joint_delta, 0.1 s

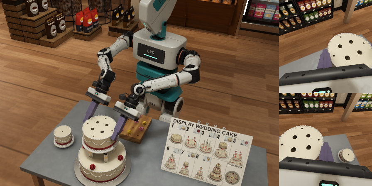R joints 89 -4 -75 45 45 -72 54, 750 -7 1074, 68 -4 -73, -6 -100 -1, 0. L joints 105 25 -110 65 78 -50 48, 759 183 1075, 69 -4 -72, -4 -100 2, 0. Torso joints 392. Base. Camera 1443 743 1979, -69 -43 -59, -55 83 4

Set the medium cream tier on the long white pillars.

R489484499486491525504500 L486505503501493520499500 B500500500
